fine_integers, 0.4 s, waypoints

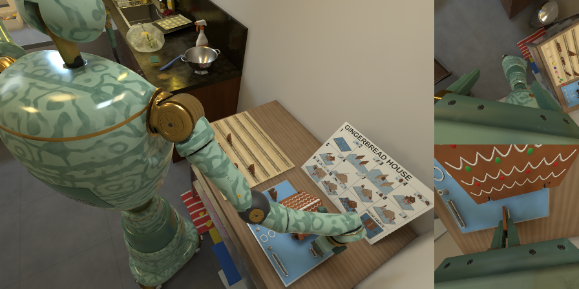R 1 -752 92, 0 0 -100, 70 -71 0, 6. L 347 223 520, 0 0 -100, 0 -100 0, 110. Base. Camera -335 -433 942, 62 16 -77, 29 -96 3
102,-75178,9164,29037,11962,-51,592,34657,22302,51994,31405,22,5,11000,0,0,0

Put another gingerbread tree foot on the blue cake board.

23,-75245,8279,29012,11920,-94,700,34632,22327,51955,31406,21,6,11000,-7,-5,-4
